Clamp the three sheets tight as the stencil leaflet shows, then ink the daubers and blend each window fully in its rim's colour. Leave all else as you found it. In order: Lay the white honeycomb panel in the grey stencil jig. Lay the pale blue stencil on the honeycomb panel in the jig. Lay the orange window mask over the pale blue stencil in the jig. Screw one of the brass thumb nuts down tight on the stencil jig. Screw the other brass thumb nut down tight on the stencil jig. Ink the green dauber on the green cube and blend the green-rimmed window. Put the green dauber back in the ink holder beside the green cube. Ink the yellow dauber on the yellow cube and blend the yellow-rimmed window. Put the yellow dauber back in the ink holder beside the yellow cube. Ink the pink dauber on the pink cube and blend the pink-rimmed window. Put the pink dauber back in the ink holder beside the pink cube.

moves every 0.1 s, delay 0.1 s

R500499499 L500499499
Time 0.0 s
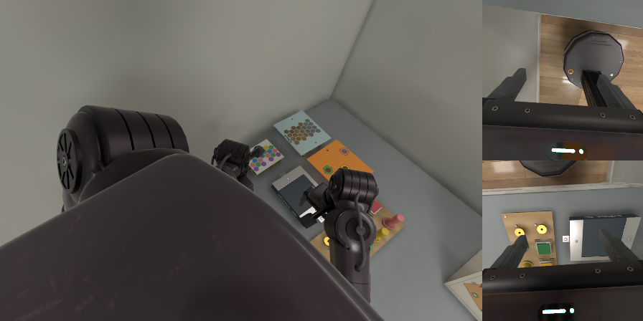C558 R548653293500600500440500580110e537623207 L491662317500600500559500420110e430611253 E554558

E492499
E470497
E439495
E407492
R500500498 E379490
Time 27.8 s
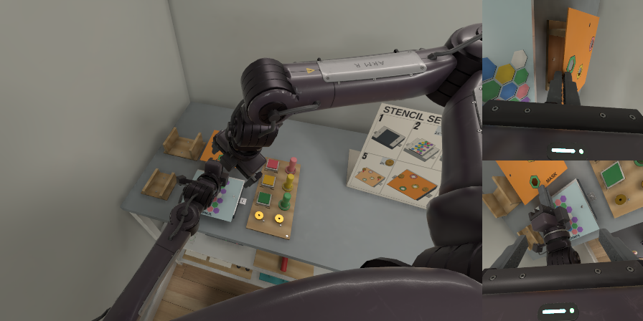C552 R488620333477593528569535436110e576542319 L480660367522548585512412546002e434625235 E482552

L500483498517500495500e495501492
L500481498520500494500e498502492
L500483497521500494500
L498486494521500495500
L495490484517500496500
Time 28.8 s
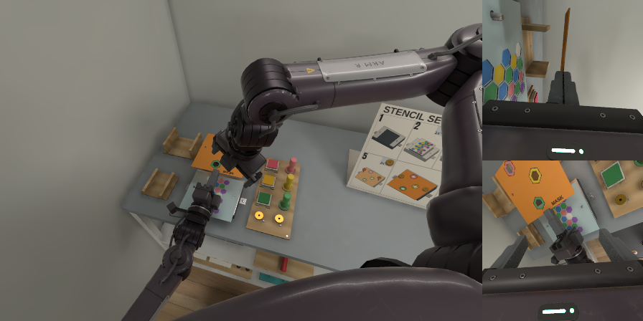C552 R488619333477593528569535436110e576542320 L474650346526500596500400500000e425626210 E482552

L485511449
L486516453
L489519464
L493521476
L497518488
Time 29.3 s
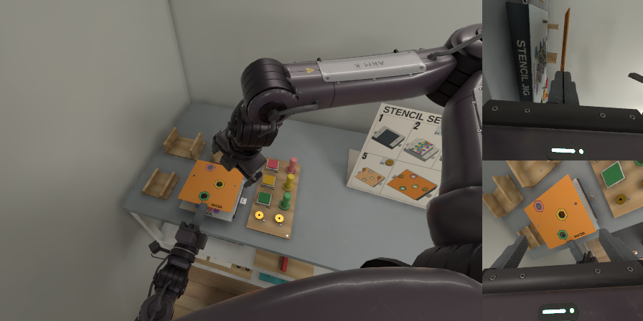C552 R488620334477593528569535436110e576542320 L467658323527499596500400499000e419621195 E482552

L499514496
L500507499
hold
hold
L501500499
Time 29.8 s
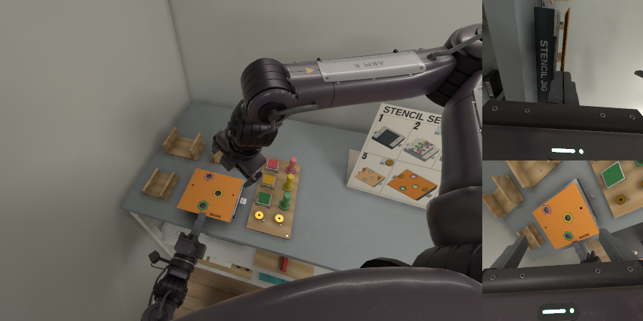C552 R488620334477593528569535436110e576542320 L466663321527499596500400499000e420622195 E482552

L502501500
L502502500
L501503499
L500504499
L499504499
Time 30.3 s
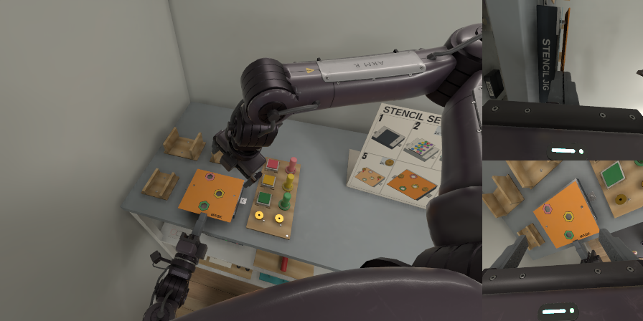C552 R488620334477593528569535436110e576542320 L467665321527499596500400499000e421622195 E482552

L500503499
L500502499
hold
hold
L500500499500500500518
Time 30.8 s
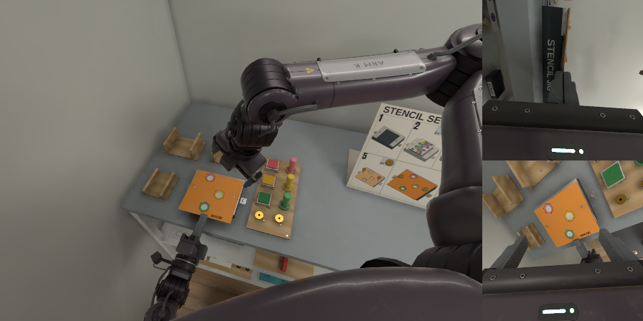C552 R488620334477593528569535436110e576542320 L466666321527499596500400499000e421622196 E482552

hold
hold
hold
hold
hold
hold
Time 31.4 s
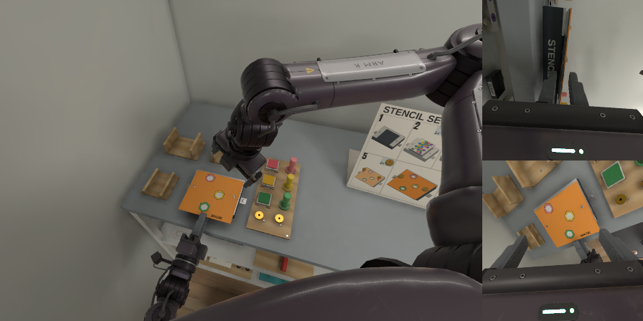C552 R488620334477593528569535436110e576542320 L467666321527499596500400499018e421622196 E482552

hold
R503505497500495498460 L497499490
R508512495500489495460 L494500480
R514523491500480491460 L491500468
R520533488499471488460 L489500461e486486477
R524540487498464486460 L491500467
